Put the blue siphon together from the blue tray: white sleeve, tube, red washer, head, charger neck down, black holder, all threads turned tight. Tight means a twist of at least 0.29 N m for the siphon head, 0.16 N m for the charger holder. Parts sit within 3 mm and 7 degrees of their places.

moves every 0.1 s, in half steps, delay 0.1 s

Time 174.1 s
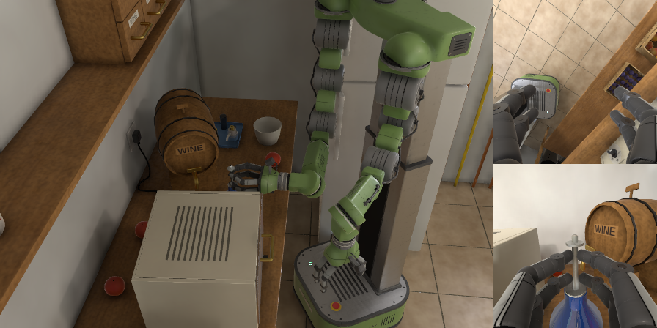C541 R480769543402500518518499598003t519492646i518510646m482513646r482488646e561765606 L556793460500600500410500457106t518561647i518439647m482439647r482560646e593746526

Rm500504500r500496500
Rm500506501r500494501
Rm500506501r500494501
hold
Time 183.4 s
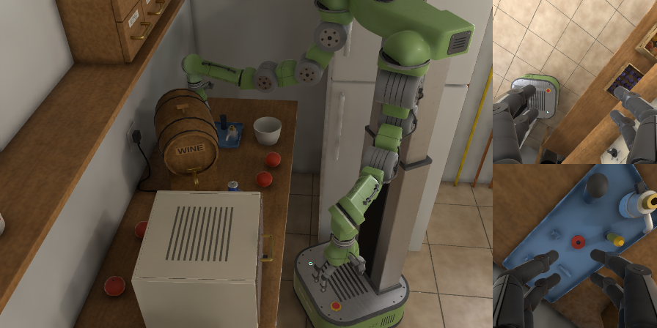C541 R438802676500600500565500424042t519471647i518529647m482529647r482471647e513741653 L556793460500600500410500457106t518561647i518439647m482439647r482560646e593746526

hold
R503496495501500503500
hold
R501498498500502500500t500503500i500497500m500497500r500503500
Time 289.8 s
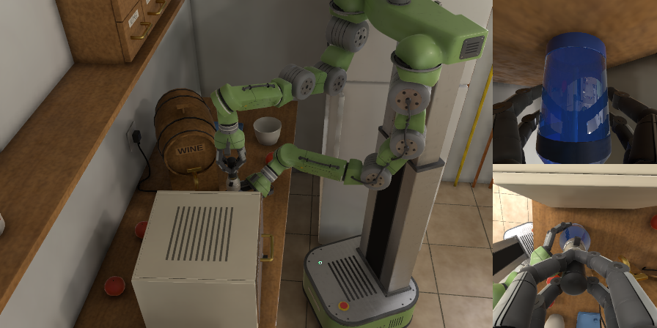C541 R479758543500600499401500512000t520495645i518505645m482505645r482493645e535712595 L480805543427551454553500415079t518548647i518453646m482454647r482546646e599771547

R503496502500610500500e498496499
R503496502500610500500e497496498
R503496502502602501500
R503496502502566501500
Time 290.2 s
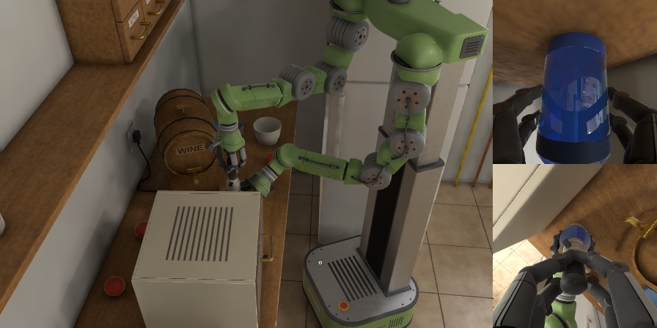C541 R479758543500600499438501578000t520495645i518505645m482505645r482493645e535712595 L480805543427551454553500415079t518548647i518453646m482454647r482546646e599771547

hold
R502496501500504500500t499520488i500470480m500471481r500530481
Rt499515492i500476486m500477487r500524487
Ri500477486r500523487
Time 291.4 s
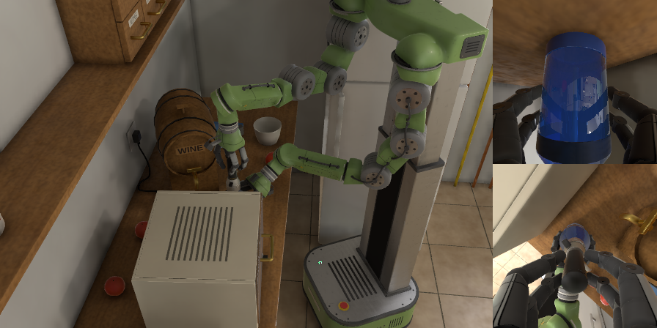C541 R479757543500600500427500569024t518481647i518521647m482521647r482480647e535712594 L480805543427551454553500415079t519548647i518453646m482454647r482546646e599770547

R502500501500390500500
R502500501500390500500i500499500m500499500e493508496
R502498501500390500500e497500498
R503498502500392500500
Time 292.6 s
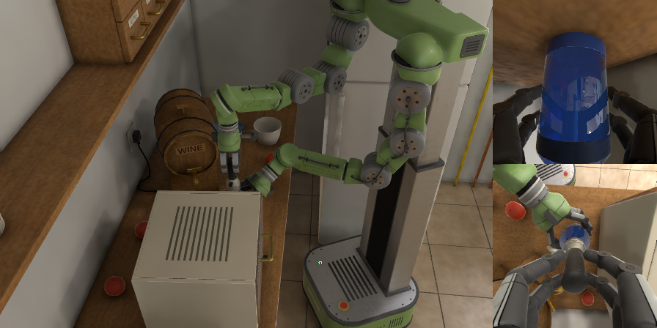C541 R479757543500600500504500400023t519481647i518519646m482519647r482480647e534715593 L480805543427551454553500415079t519548647i518453646m482454647r482546646e599770547

R503498502500390500500e497498498
R503498502500390500500e497498498
R502498501500390500500e497500498
R502498501500390500500e497498498
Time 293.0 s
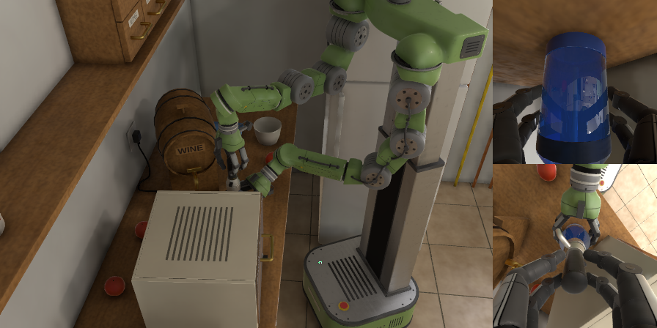C541 R480758543500600500574500432023t519481647i518519646m482519647r482480647e534716593 L480805543427551454553500415079t519548647i518453646m482454647r482546646e599771547

R503498502500390500500e498500499
R503498502499392502500e498502499
R503498502499392502500e498502499
R503498504500390500500e498500499
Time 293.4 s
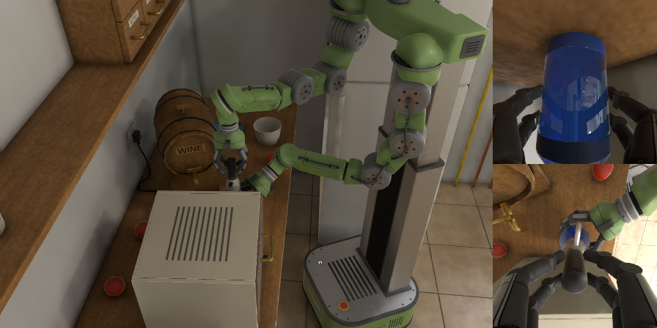C541 R479758543500600500600500504023t519481647i518519646m482519647r482480647e534716593 L480805543427551454553500415079t519548647i518453646m482454647r482546646e599771547

R501498503500390500500e497498498
R502498501500390500500e498500499
R503498502500390500500e500500500
R503498502500390500500
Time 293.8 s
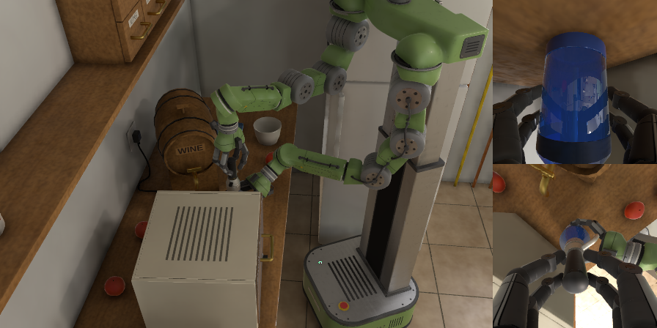C541 R479757543500600500568500574023t519481647i518519646m482519647r482480647e534716593 L480805543427551454553500415079t519548647i518453646m482454647r482546646e599771547

R503498502499390502500
R502500501499398502500
R503500502500434500500
R503498504500474500500
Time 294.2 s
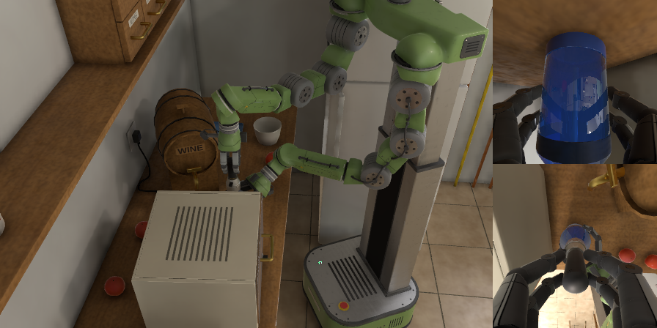C541 R479758543499600500500500600023t519481647i518519646m482519647r482480647e534719593 L480805543427551454553500415079t519548647i518453646m482454647r482546646e599771547

hold
R502498501500500500500
hold
hold
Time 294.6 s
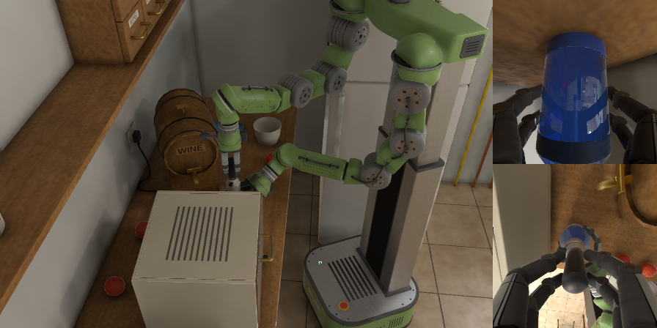C541 R479757543500600500495500600023t519481647i518519646m482519647r482480647e534719593 L480805543427551454553500415079t519548647i518453646m482454647r482546646e599771547

R503500502500504500500t500503500i500498500m500497500r500503500
R503498504500506500500t500505500i500495500m500495500r500505500
R503498504500506500500t500505500m500495500r500505500
R503498502500506500500t500505500i500495500m500495500r500505500
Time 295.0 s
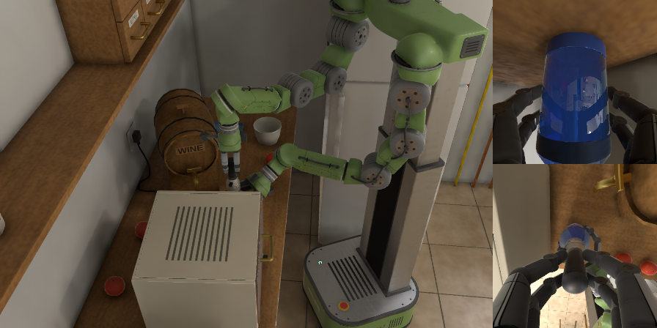C541 R479757543500600500498500600016t519484647i518516647m482516647r482484647e534719593 L480805543427551454553500415079t519548647i518453646m482454647r482546646e599771547

R503500502500506500500t500505500i500495500m500495500r500505500
R503498502500514500500t500505500i500495500m500495500r500505500
R503498502500548500500t500505500i500495500m500495500r500506500
R503498502500584500500t500506500i500495500m500494500r500506500
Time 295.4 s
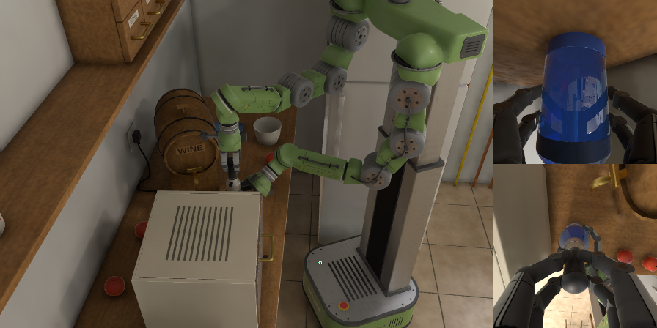C541 R480757543500600500507500600005t519490647i518511647m482511647r482489647e534718593 L480805543427551454553500415079t519548647i518453646m482454647r482546646e599771547

R502498501500604500500t500501500i500495500m500499500r500500499
R502500501500610500500t500503499i500498499m500497499r500503499
R503500502499610502500t500512494i500484492m500483491r500517492
R503498502499610502500t500522488i500472483m500470482r500530483
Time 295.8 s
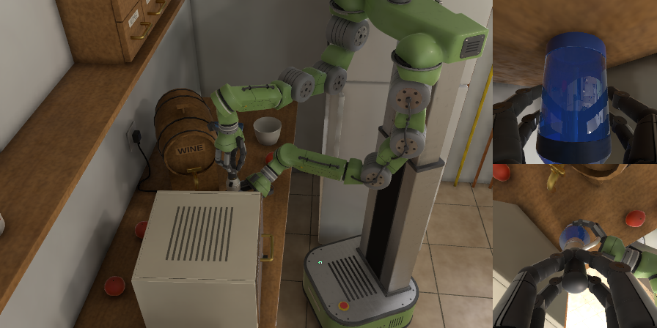C541 R479758543500600500572500569002t519491648i518509647m482510647r482491647e535714594 L480805543427551454553500415079t519548647i518453646m482454647r482546646e599771547

R503498502500608500500t499527483i500464475m500463474r500536475e500490500
R502496501500610500500t499522486i500468478m500466477e497498498
R502496501500610500500e495502497
R501496503500610500500e497498498
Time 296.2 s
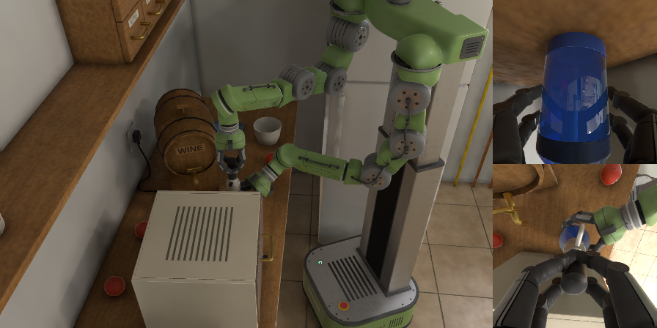C541 R480758543500600500600500498000t520498644i518505645m482502644r482496645e535712594 L480805543427551454553500415079t519548647i518453646m482454647r482546646e599771547

R501496503500610500500r500534476e497498498
R501496503500610500500i500467477e498498499
R501496503500610500500e498498499
R501496503499610502500e499498502
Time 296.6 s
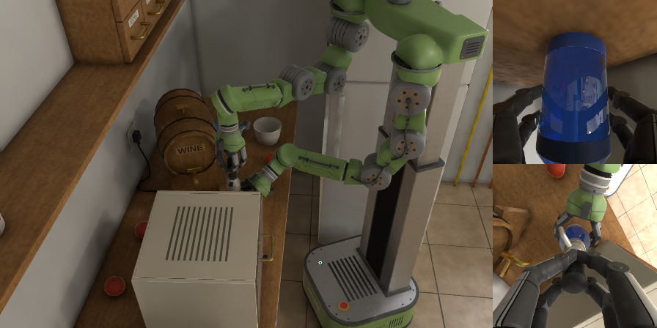C541 R480758543500600501569500428000t520499644i518505645m482502644r482496645e535712594 L480805543427551454553500415079t519548647i518453646m482454647r482546646e599771547

R501496503499610502500e499500502
R503496504500610500500e498502499
R503496504500608500500e497498501
R502496501500610500500e500498500
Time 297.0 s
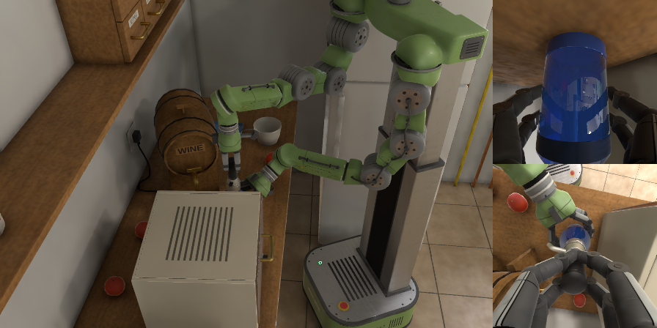C541 R480758543501600501498501400000t520499644i518505645m482502644r482496645e535712594 L480805543427551454553500415079t519548647i518453646m482454647r482546646e599771547

R502496501499610502500e500500500
R503496502499610502500e500502500
R503496502500610500500e500500500
R503496502500610500500e498500499
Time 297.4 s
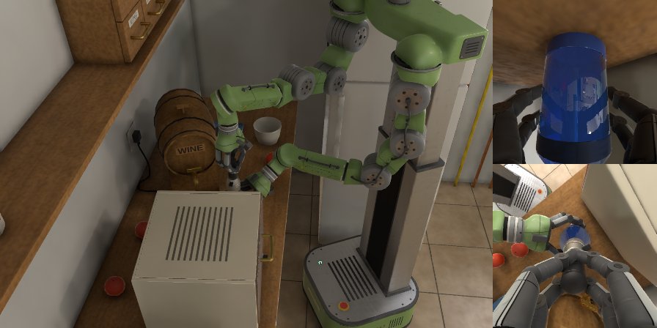C541 R480758543501600500428500431000t520499644i518505645m482502644r482496645e535712594 L480805543427551454553500415079t519548647i518453646m482454647r482546646e599771547

R502496501500610500500e500498500
R502496501500610500500e500500500
R503496502500610500500e500500500
R503496502500610500500e500498500
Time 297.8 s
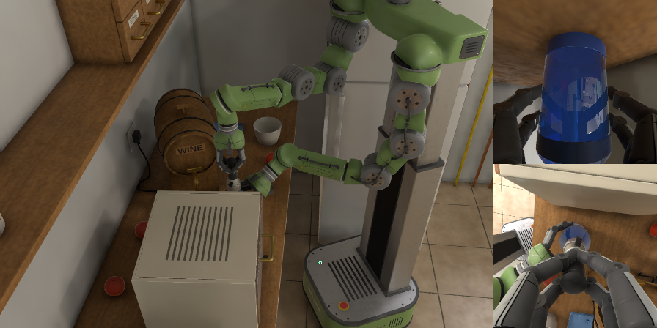C541 R479758543501600499400501502000t520499644i518505645m482501644r482495645e535712594 L480805543427551454553500415079t519548647i518453646m482454647r482546646e599771547

R503496502502610501500e501498498
R503496502502610501500e501498498
R504496500500610500500e498496499
R503496499500604500500
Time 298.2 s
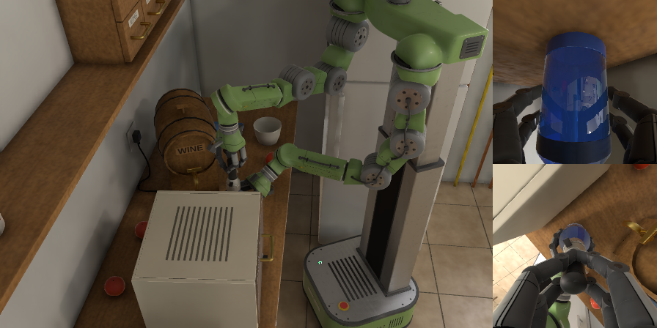C541 R480758543500600500431500572000t520499644i518505645m482501644r482495646e535712594 L480805543427551454553500415079t519548647i518453646m482454647r482546646e599771547

R502496501500566500500
R502496501500526500500
hold
hold
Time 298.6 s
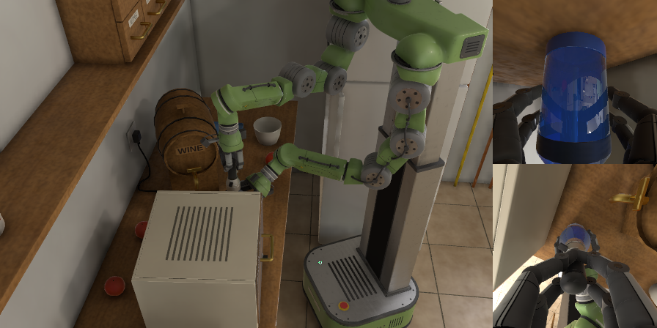C541 R479758543500600500464500593000t520499644i518505645m482501644r482495646e536710595 L480805543427551454553500415079t519548647i518453646m482454647r482546646e599771547

R502496501500498500500i500467477m500471479r500534476
R503496502500494500500t498512492i500477485m500480487r500524485
R503496502500492500500t499496499i500497496m500500498r500503496
R503496499500486500500t499484502i500512501m500516502r500488501
R503496499500454500500t499481503i500515502m500519503r500485501
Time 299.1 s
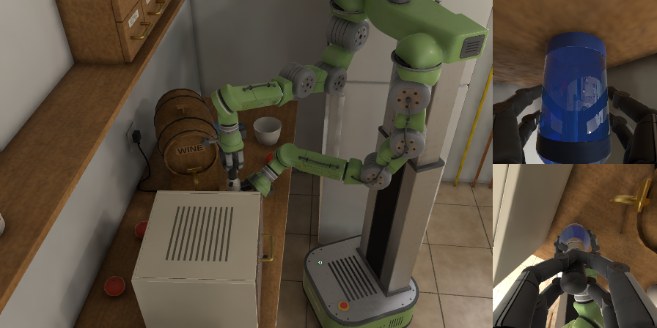C541 R480758543500600500461500592000t520498644i518505645m482501644r482495645e536710595 L480805543427551454553500415079t519548647i518453646m482454647r482546646e599771547

R502496501499416502500t498482503i500515502m500520503r500484502e494522494 Le500498500
R500498504500394500500t499494501i500511501m500517502r500492501
R500500504500390500500t499500500i500509501m500514502r500498500
R501500503500390500500i500500501m500501500r500501500 Lt499476498i501537494m501535493r501464493
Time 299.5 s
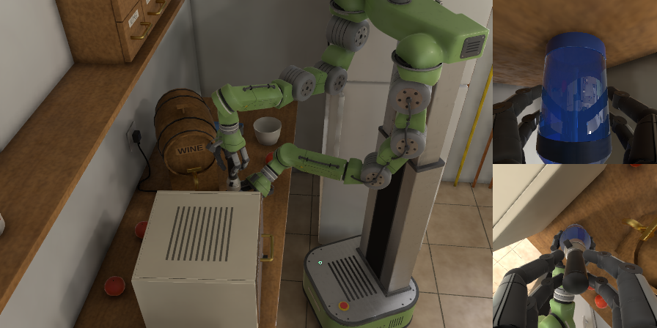C541 R480758543500600499421500562026t519478647i518521646m482521646r482479646e535713594 L480805543427551454553500415079t519548647i518453646m482454647r482546646e599770547

R503502502500390500500t500502500i500497500m500495500
R503500502500390500500i500496500r500501500e496506495
R503500502500390500500m500496500r500501500e497498498 Lt500475497i501537494m501535492r501463492
R503498502500390500500i500498500e497496498
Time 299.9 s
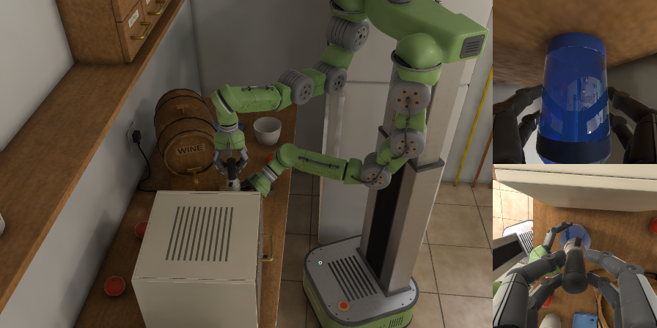C541 R479758543500600499401500488024t518481647i518521647m482521647r482480646e534716594 L480805543427551454553500415079t518548647i518453646m482454647r482546646e599770547

R503498502500390500500e495498497
R502498501500390500500e495498497
R501498503500390500500e497496498
R503498504500390500500e497498498
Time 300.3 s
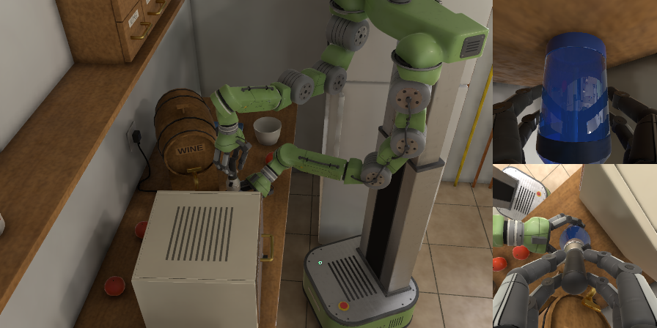C541 R480758543501600500439500421022t518481647i518519647m482519647r482481646e534716593 L480805543427551454553500415079t518548647i518453646m482454646r482546646e599770547

R503498502499390502500e498500499
R503498502499390502500e497500498
R502498501500390500500e495500497
R502498501500390500500e495502497
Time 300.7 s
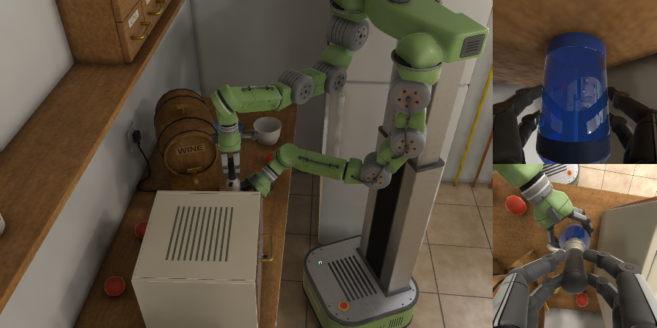C541 R479758543500600500513500401022t518481647i518519647m482519647r482481646e534716593 L480805543427551454553500415079t518548647i518453646m482454646r482546646e599770547

R502498501500390500500e498502499
R503498502500390500500e498498499
R503498502500390500500e498498499
R503498502500390500500e498500499
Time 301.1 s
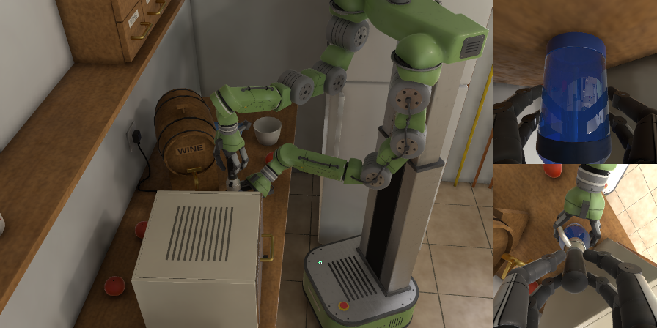C541 R479758543501600500579500439022t518481647i518519647m482519647r482481646e534716593 L480805543427551454553500415079t518548647i518453646m482454646r482546646e599770547

R503500502499390502500e498502499
R503498502499390502500e498500499
R503498504500390500500e498500499
R503498504500390500500e498502499
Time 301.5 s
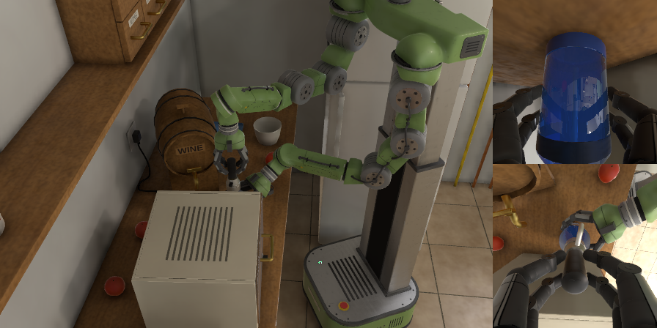C541 R480758543500600500599500513022t518481647i518519647m482519647r482481646e534716593 L480805543427551454553500415079t518548647i518453646m482454646r482546646e599770547

R502500501500390500500e498502499
R502498501499390502500
R503498502499390502500
R503498504500390500500
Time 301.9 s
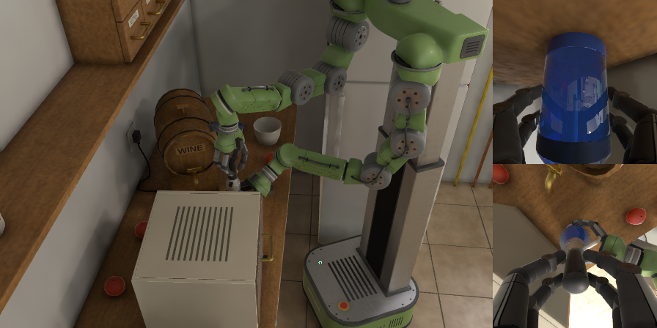C541 R479758543500600500560500580022t518481647i518519647m482519647r482481646e534717593 L480805543427551454553500415079t518548647i518453646m482454646r482546646e599771547

R503498502500398500500
R502498501500434500500
R502498501500474500500
hold
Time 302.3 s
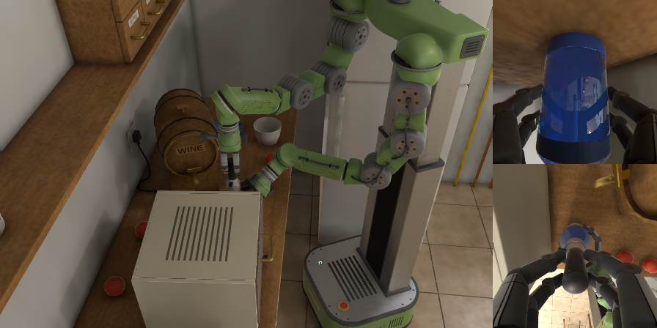C541 R479758543500600500498500600022t518481647i518519647m482519647r482481646e533720593 L480805543427551454553500415079t518548647i518453646m482454646r482546646e599771547

R503498504
Rt500503500i500497500m500497500r500502500
R503498504500504500500t500505500i500495500m500495500r500504500
R503498504500506500500t500505500i500494500m500495500r500504500
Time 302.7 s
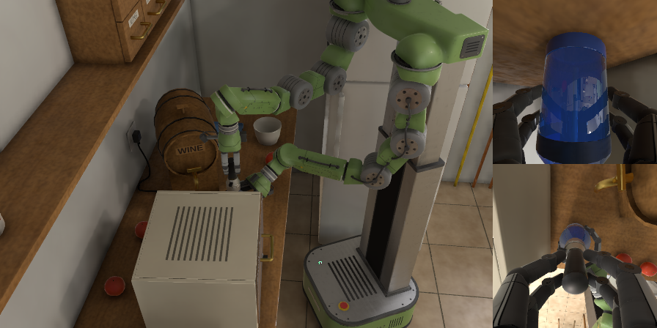C541 R479758543500600500496500600021t518482647i518518647m482519647r482481646e533720593 L480805543427551454553500415079t518548647i518453646m482454646r482546646e599771547

R503498504499506502500t500505500i500494500m500495500r500505500
R503500502499506502500t500505500i500494500m500495500r500505500
R503498502500506500500t500505500i500494500m500495500r500505500
R503498502500514500500t500505500i500494500m500495500r500505500
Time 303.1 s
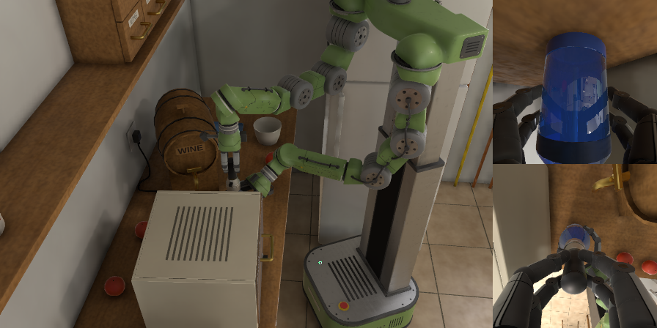C541 R479758543499600499500501600007t518489647i518511647m482513647r482487646e534721593 L480805543427551454553500415079t518548647i518453646m482454646r482546646e599771547

R503498502500548500500t500505500i500499500m500500499r500501500
R503500502500584500500t500505498i500492497m500493497r500507498
R503500502500604500500t500514492i500479488m500479489r500520490
R503498502500608500500t500522486i500467478m500467480r500531480
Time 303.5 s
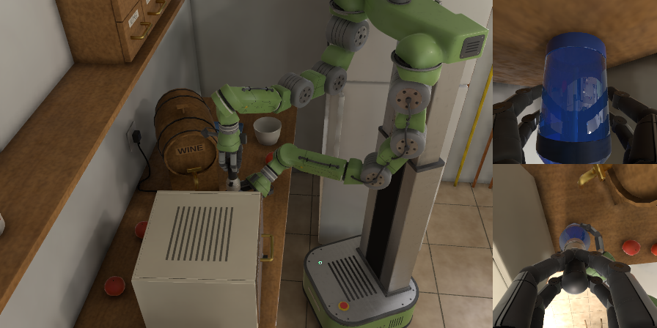C541 R479758543500600500532500595000t519493647i518508647m482511647r482490647e534718593 L480805543427551454553500415079t518548647i518453646m482454646r482546646e599771547

R502498501500610500500t500524485i500465475m500465477r500533477
R502496501500610500500i500466476
R502496501500608500500m500469479r500531479e497482501
R501494503500608500500r500532479
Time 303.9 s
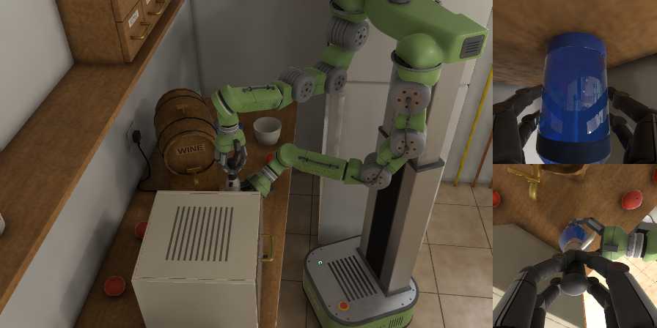C541 R480759543500600501589500545000t520498644i518504645m482504644r482494644e535714594 L480805543427551454553500415079t518548647i518453646m482454646r482546646e599771547

R501496503499610502500e499492502
R501496503499610502500e500498500
R501496503500608500500t498519488m500469479e498502499
R501496503500608500500i500466476e495504497 Le500500500
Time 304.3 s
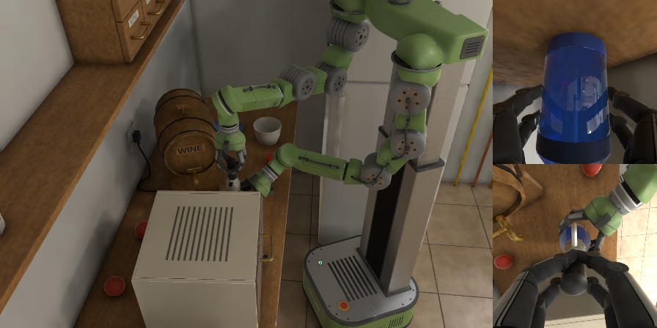C541 R480759543500600501595500469000t520498644i518505645m482504644r482494645e535712594 L480805543427551454553500415079t518548647i518453646m482454646r482546646e599771547

R501496503500610500500e497502498
R501496503500608500500e497498501
R503496504500608500500e497496501
R503496504499610502500e499500502
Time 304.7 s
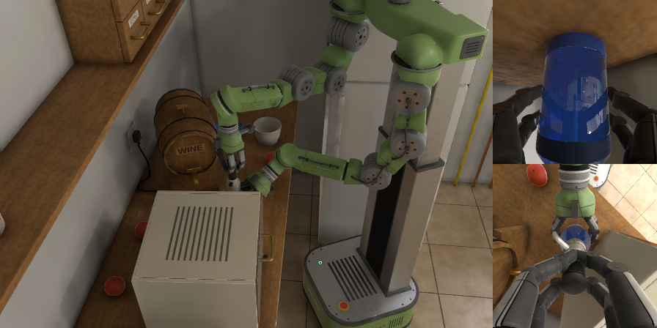C541 R480759543501600501546500411000t520498644i518505645m482504644r482494645e535712594 L480805543427551454553500415079t518548647i518453646m482454646r482546646e599771547

R503496504499610502500e499500502
R501496503500608500500e498500499
R501496503500608500500e498498499
R502496501500610500500e500498500
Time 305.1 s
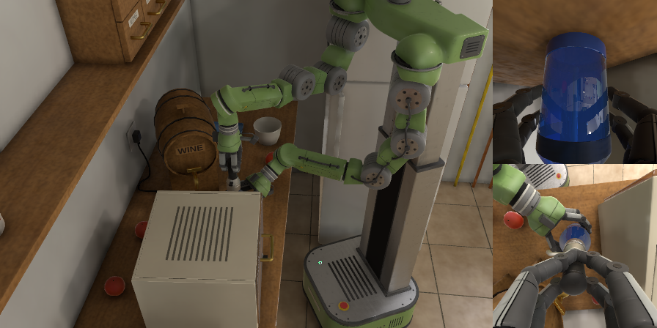C541 R480759543501600500470500405000t520498644i518504645m482504644r482494645e535712594 L480805543427551454553500415079t518548647i518453646m482454646r482546646e599771547

R503496502500610500500e498500499
R503496502500608500500e500500500
R503496504500608500500e498500499
R503496502500610500500e498498499
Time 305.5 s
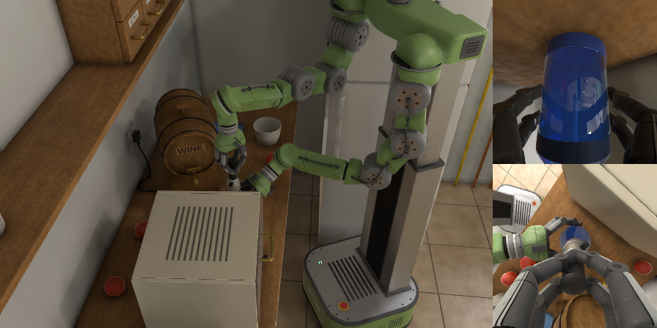C541 R479759543501600500412501453000t520498644i518504645m482504644r482494645e535712594 L480805543427551454553500415079t518548647i518453646m482454646r482546646e599771547

R503496502500610500500e498500499
R503496502500610500500e498498499
R503496502502610501500e500498500
R503496502502608501500e499498497
